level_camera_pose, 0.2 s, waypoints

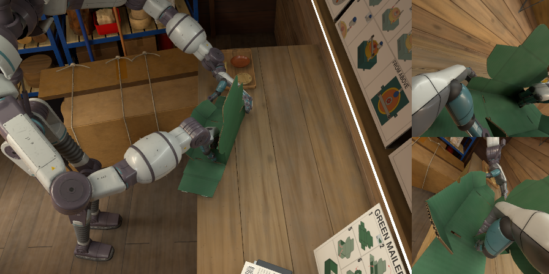R -33 1252 1084, 21 97 -10, 35 2 94, 0, tips 19 39 152, 26 58 152, 10 56 73. L 24 1233 1330, -24 49 -84, -96 0 28, 119, tips 21 31 141, 30 -148 142, 6 -148 143. Base. Camera 1278, -4 73 68, 100 5 0
R492813521521597490535502594000t500500500i500500500m500500500 L506808583476549416404500528119t500500500i500500500m500500500 B500500500

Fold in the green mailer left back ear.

R491820521518598493534501594000t506532488i505475486m500500506 L500809581479549416403500524119
